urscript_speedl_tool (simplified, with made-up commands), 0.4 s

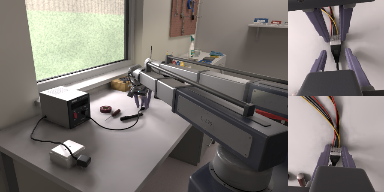R 22 478 1144, -11 96 -26, 92 0 -40, 23. L 6 470 1108, 15 93 35, 91 0 -41, 40. Camera 494, 1 35 94, 100 -3 0

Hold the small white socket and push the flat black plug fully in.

right: speedl(in_tool([0.001, 0.001, 0.003, -0.01, 0.03, 0.00]), a=5)
right: rq_move(127)
left: speedl(in_tool([-0.006, 0.001, -0.007, 0.00, 0.05, 0.00]), a=5)
left: rq_move(128)
